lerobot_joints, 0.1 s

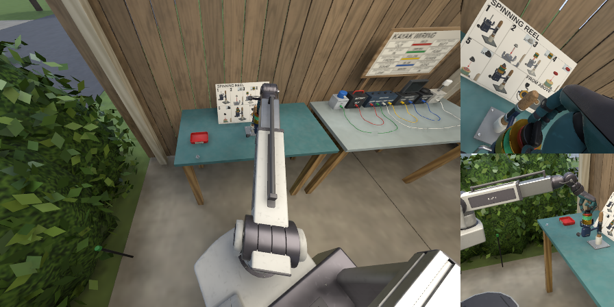R joints 36 99 152 1 -61 -1, 653 -426 249, 1 -1 -100, 82 -58 1, 29, tips 15 25 121, 26 68 123, 9 69 123, -9 28 65, -17 31 56. Torso joints 670. Base. Camera 22 133 826, 56 -31 -77, -48 -88 0
{"j1.pos": 36.5, "j2.pos": 98.9, "j3.pos": 152.1, "j4.pos": 0.5, "j5.pos": -61.2, "j6.pos": -1.3, "grip.pos": 31, "thumb_x.pos": 14.9, "thumb_y.pos": 24.9, "thumb_z.pos": 121.4, "index_x.pos": 26.1, "index_y.pos": 68.0, "index_z.pos": 122.9, "middle_x.pos": 8.7, "middle_y.pos": 68.8, "middle_z.pos": 122.5, "ring_x.pos": -8.5, "ring_y.pos": 28.4, "ring_z.pos": 65.5, "little_x.pos": -17.3, "little_y.pos": 31.0, "little_z.pos": 56.2, "t1.pos": 670.3, "forward.pos": 0.0, "left.pos": 0.0, "turn_left.pos": 0.0}

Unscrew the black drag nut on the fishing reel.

{"j1.pos": 36.5, "j2.pos": 99.7, "j3.pos": 151.8, "j4.pos": 0.6, "j5.pos": -61.7, "j6.pos": -1.2, "grip.pos": 30, "thumb_x.pos": 14.5, "thumb_y.pos": 25.5, "thumb_z.pos": 120.7, "index_x.pos": 25.1, "index_y.pos": 66.9, "index_z.pos": 122.7, "middle_x.pos": 9.3, "middle_y.pos": 68.2, "middle_z.pos": 122.3, "ring_x.pos": -8.2, "ring_y.pos": 28.4, "ring_z.pos": 64.8, "little_x.pos": -17.1, "little_y.pos": 31.1, "little_z.pos": 55.7, "t1.pos": 670.4, "forward.pos": 0.1, "left.pos": 0.0, "turn_left.pos": 0.0}
